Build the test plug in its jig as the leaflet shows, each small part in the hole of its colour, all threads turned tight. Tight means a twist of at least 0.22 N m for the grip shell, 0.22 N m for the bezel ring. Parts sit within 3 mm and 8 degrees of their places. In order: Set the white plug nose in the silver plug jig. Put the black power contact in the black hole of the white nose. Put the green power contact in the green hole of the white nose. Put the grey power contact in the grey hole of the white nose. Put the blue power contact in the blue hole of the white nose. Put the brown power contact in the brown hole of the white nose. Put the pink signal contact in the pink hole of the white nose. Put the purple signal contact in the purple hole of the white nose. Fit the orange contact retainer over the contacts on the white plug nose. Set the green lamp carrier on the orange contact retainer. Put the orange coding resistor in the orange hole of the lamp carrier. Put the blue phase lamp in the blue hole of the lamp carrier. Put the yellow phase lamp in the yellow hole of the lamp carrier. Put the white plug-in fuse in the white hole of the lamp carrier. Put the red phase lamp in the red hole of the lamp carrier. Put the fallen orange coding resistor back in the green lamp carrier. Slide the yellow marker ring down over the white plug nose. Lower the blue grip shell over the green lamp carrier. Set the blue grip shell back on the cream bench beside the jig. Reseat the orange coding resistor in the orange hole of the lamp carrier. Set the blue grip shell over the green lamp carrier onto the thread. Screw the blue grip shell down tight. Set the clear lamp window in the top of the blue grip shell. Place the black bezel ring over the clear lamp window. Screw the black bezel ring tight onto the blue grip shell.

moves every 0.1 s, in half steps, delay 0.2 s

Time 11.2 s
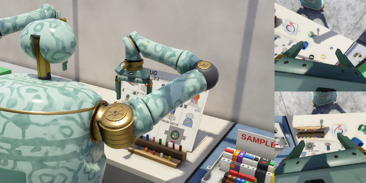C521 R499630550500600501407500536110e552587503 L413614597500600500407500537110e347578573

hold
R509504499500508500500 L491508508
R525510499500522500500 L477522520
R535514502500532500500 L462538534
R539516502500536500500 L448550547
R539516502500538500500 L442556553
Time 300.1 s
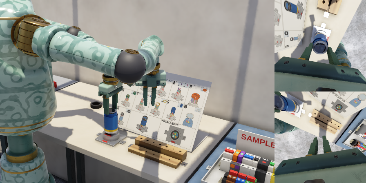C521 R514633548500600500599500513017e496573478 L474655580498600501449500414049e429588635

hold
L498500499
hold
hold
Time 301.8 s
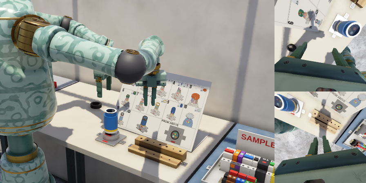C521 R514633548500600500599500513017e496573478 L463647615499600501469500405085e410581667

L469514595500482500500
L470526591500484500500
L473542588502486501500
L475556580502486501500
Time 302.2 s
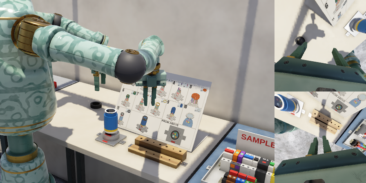C521 R514633548500600500599500513017e496573478 L456649636500600500483500402085e395581677

L475564576500486500500
L476564570500486500500
L478564564502488501500
L482558553500492500500
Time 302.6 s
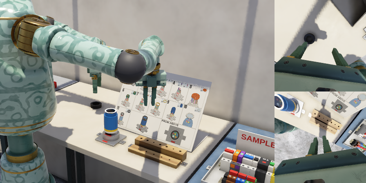C521 R514633548500600500599500513017e496573478 L451662654500600500494500400085e385587679

L488552534500494500500
L493546517
L498536506
L500528500
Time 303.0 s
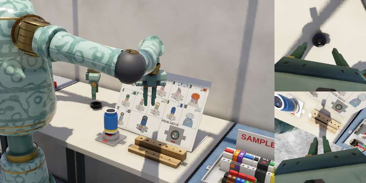C521 R514633548500600500599500513017e496573478 L448675664499600500500500400085e382593678

L501514498
L499504498
hold
hold
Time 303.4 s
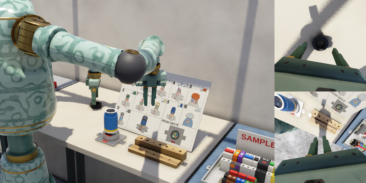C521 R514633548500600500599500513017e496573478 L448680664499600500500500400085e383595677

hold
L504516501
L508532502501500498500
L504536501
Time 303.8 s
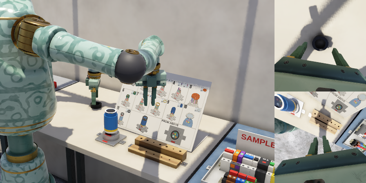C521 R514633548500600500599500513017e496573478 L448681664499600500500500400085e383595676

L501530498
L500518500
hold
hold
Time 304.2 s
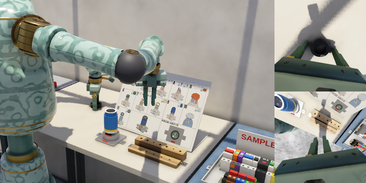C521 R514633548500600500599500513017e496573478 L449688664500600500500500400085e385599674

L498498499500500500467
hold
hold
hold
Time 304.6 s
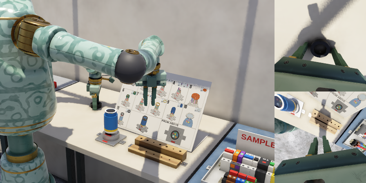C521 R514633548500600500599500513017e496573478 L449688664500600500500500400058e385599674

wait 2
L500486500500500500490
L501470496500498500500
L506446479500492500500
L512428462500484500500
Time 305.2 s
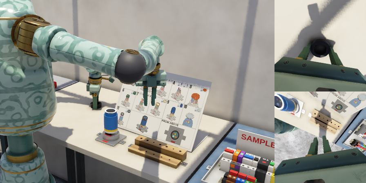C521 R514633548500600500599500513017e496573478 L449686664500600500500500400058e384597675

L517426438500476500500
L523432424500470500500
L526434416500468500500
L526434414498468501500
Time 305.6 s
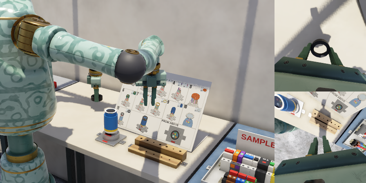C521 R514633548500600500599500513017e496573478 L452671654501600500514500401058e387592677

L526436416498468501500
L524438413500466500500
L525448411500466500500
L528456408498464499500e566468464
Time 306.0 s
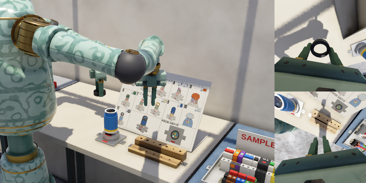C521 R514633548500600500599500513017e496573478 L457657636500600500538500408058e399586673

L526468408498462499500e566474455
L526478408500462500500
L527482406500462500500
L527484406498464499500
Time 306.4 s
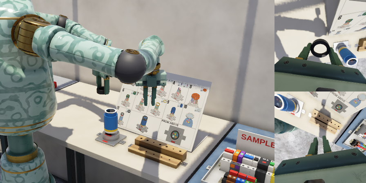C521 R514633548500600500599500513017e496573478 L463648615500600500562500422058e413580663

L527486404499464498500
L527488406499464498500
L524492415500466500500
L521498425500470500500
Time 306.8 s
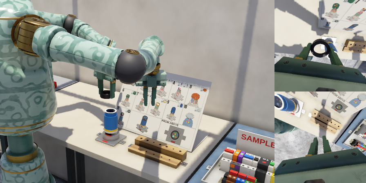C521 R514633548500600500599500513017e496573478 L469645594500600500582500442058e426578648

L513514450499480498500
L506530475499490498500
L500534492
L500530500
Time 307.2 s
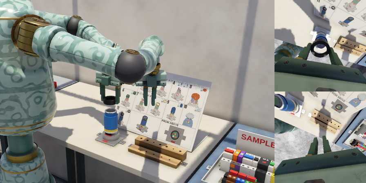C521 R514633548500600500599500513017e496573478 L473647580500600500591500459058e430579638

L500518500500500500500
hold
hold
hold
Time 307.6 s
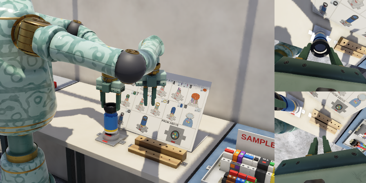C521 R514633548500600500599500513017e496573478 L474652580500600499592500460058e430582636

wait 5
L498504501
L498508501
L500510500
L500510500
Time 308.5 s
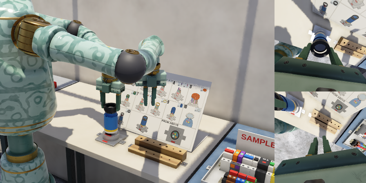C521 R514633548500600500599500513017e496573478 L473653580500600500591500460058e430583637

L498508499
L498508499
hold
hold
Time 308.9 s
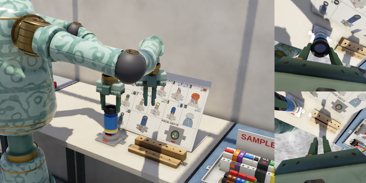C521 R514633548500600500599500513017e496573478 L474655580500600500591500460058e430584636

hold
L500502500500516500500
L500506500500538500500
L498508499500566500500
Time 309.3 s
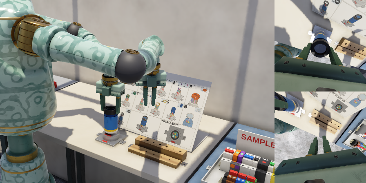C521 R514633548500600500599500513017e496573478 L474656580500600499591500458058e430584636

L498508499500590500500
L498508501500602500500
L498508501500606500500
L498508501499608502500
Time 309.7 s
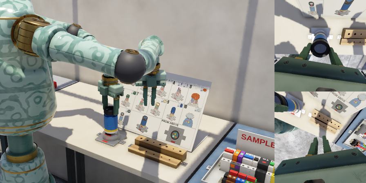C521 R514633548500600500599500513017e496573478 L474656580500600500555500417058e429587635

L498508501501606502500
L498508501499604502500
L498510501499600502500
L498512501501578502500
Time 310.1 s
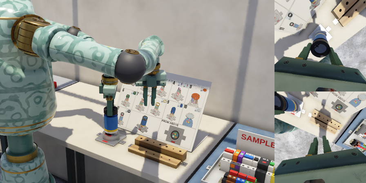C521 R514633548500600500599500513017e496573478 L474656580500600500478500403058e428590635

L498514501501548502500
L498516501501524502500
L498516501499508502512
hold
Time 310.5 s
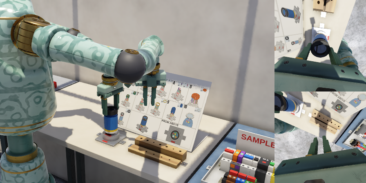C521 R514633548500600500599500513017e496573478 L474656580501600500434501425058e427591635

hold
L498498499
hold
hold
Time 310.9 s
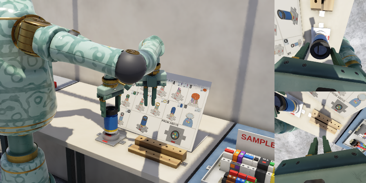C521 R514633548500600500599500513017e496573478 L474658580500600500432500426070e427592635

hold
L500490500500484500500
L500482500501464498500
L498488499501436498500
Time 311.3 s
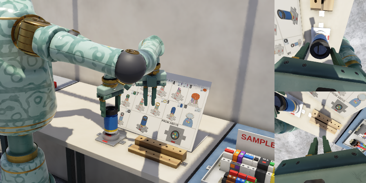C521 R514633548500600500599500513017e496573478 L474657580500600500436500423070e427591635

L498496499500410500500
L500500500500402500500
L500500500501400498500
L500498500501400498500
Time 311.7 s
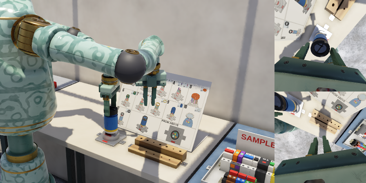C521 R514633548500600500599500513017e496573478 L474656580500600500492500400070e428589635

L498498499500398500500
L498500499498398499500
L500500500499398498500
L500500500500398500500
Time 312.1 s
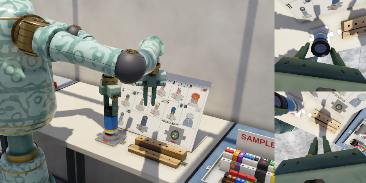C521 R514633548500600500599500513017e496573478 L473656580500600500564500423070e429586636

L500498500500400500500e507480498
L500498500500400500500
L498498499500400500500
L498500499500400500500
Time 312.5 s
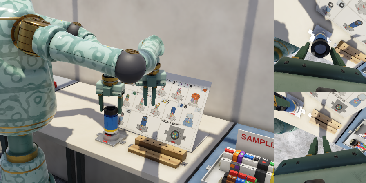C521 R514633548500600500599500513017e496573478 L474655580500600500600500491070e430583636

L501498498500398500500
L500500500500398500500
L500500500501398498500
L500498500501400498500
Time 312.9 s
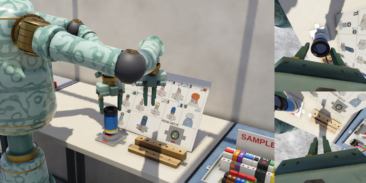C521 R514633548500600500599500513017e496573478 L474656580499600500577501563070e431580635

L498498499498400499500
L498498499498400499500e507476496
L498500499500408500500
L500498500500444500500
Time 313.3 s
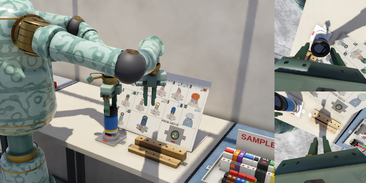C521 R514633548500600500599500513017e496573478 L474656580500600500511500599070e432575635

L500498500500480500500
hold
hold
hold
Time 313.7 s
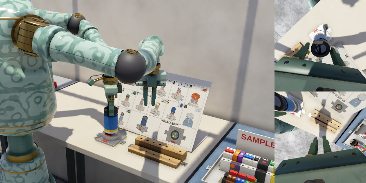C521 R514633548500600500599500513017e496573478 L474656580500600500485500599070e433574634

L499502502498500499497
L499502502498500499496
L500500500500500500497
hold
L498498499500500500497
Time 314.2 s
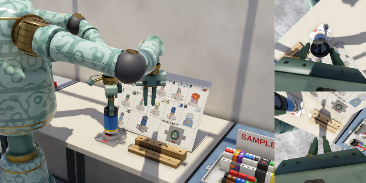C521 R514633548500600500599500513017e496573478 L474656580500600499485501599064e433574634

hold
L500500500500500500497
L500500500
L500500500500502500497
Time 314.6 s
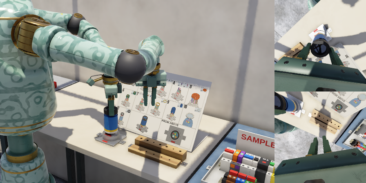C521 R514633548500600500599500513017e496573478 L474656580500600499485501599058e433574634

hold
hold
L498500499500498500496
L498500499500498500508
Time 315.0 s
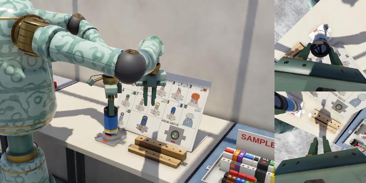C521 R514633548500600500599500513017e496573478 L474656580500600499486501599058e433574634

L500500500500500500500
hold
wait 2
L500504500500516500490
L498508499500538500500
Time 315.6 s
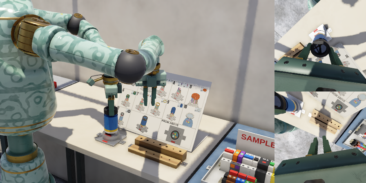C521 R514633548500600500599500513017e496573478 L474656580500600499485501599058e433574634

L498508499500568500500
L498508499500594500500
L498508499500606500500
L498508501500608500500
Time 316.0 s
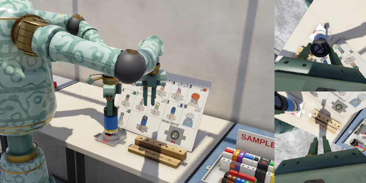C521 R514633548500600500599500513017e496573478 L474656580500600499523501597058e432577635

L498508501500608500500
L498508499502608501500
L498508499502608501500
L498508501500608500500
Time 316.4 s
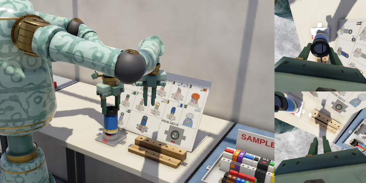C521 R514633548500600500599500513017e496573478 L474656580500600499587501550058e431581636

L498508501500608500500
L498508501500608500500
L498508501500608500500
L498508501500608500500
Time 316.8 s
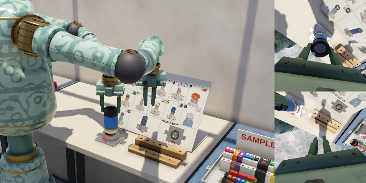C521 R514633548500600500599500513017e496573478 L474656580500600499595500470058e429585636

L498508499500610500500
L498508499500608500500
L498508499500608500500
L498506499500606500500
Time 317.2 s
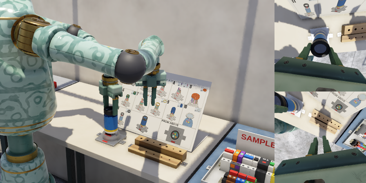C521 R514633548500600500599500513017e496573478 L474656580500600499542500409058e428588636

L498506499500608500500
L498506499500608500500
L498506499499608502500
L498508499499604502500
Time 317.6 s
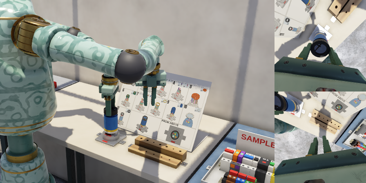C521 R514633548500600500599500513017e496573478 L474656580500600500463500407058e428590635

L496510499500580500500
L496514499499550502500
L498514499499526502500
L496514499499508502510
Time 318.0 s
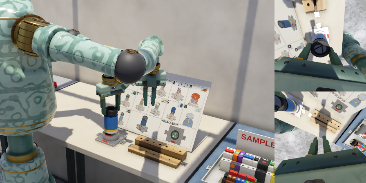C521 R514633548500600500599500513017e496573478 L474656580500600500414500450058e427592635

L496514499499500502509
L498512499500500500500
hold
hold
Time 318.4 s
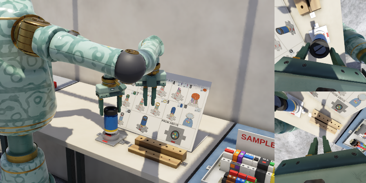C521 R514633548500600500599500513017e496573478 L474658580499600500410499456067e426593635

hold
hold
hold
L500492500500484500500
L500484500500462500500
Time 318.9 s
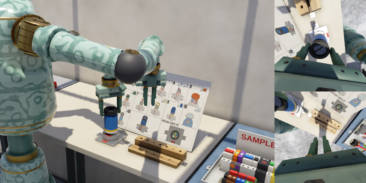C521 R514633548500600500599500513017e496573478 L473658580500600500410500456067e426593635

L500488500500436500500
L500498500498414499500
L500500500500402500500
L499498502500398500500
